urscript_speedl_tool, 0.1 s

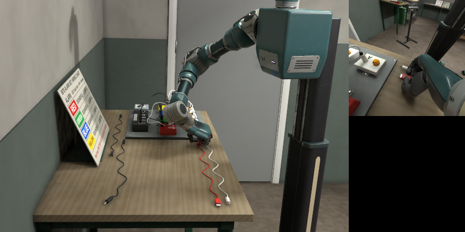R 123 594 1602, 2 89 46, 100 -5 6, 3, tips 17 33 106, 18 59 108, 6 44 74, -10 40 66, -22 39 60. Base. Camera 591, 1 29 96, 100 -3 0

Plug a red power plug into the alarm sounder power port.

speedl(in_tool([-0.018, -0.006, 0.021, 0.00, 0.00, 0.00]), a=5)
rq_move(253)
set_thumb([0.000, 0.000, 0.000])
set_index([0.000, 0.000, 0.000])
set_middle([0.000, 0.000, 0.000])
set_ring([0.000, 0.000, 0.000])
set_little([0.000, 0.000, 0.000])
set_base([0.000, 0.000, 0.00])
